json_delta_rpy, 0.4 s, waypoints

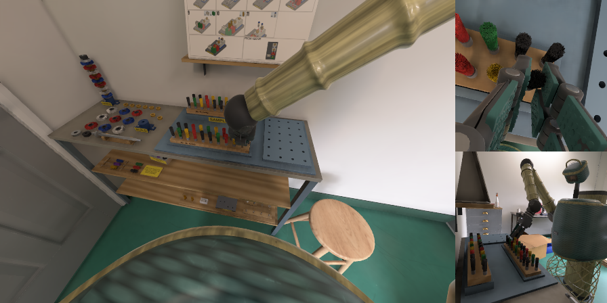R 568 72 89, 55 3 -84, 5 -100 0, 13. Base. Camera 127 20 486, 66 17 -73, 25 -97 0

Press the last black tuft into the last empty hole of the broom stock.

{"arm": {"position": {"x": 0.3, "y": 0.8, "z": -13.1}, "rotation": {"roll": 0.1, "pitch": -0.1, "yaw": 0.1}, "grip": 0.00}}
